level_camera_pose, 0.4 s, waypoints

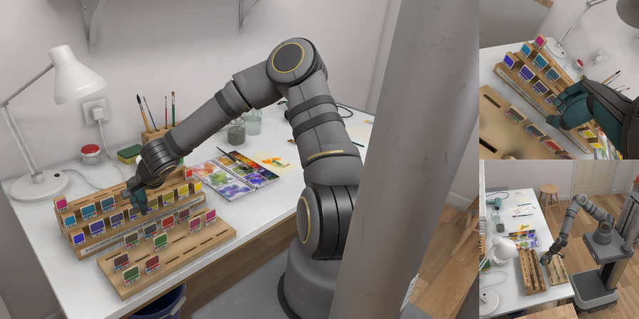R -232 527 683, -1 100 1, -64 -2 76, 20, tips 13 23 105, 18 56 105, 3 56 105. Base. Camera 634, 1 49 87, 100 -2 0
R442632421499600501436498576020t500500500i500500500m500500500 B500500500

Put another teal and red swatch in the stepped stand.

R448637418500600500434500575020t500499500
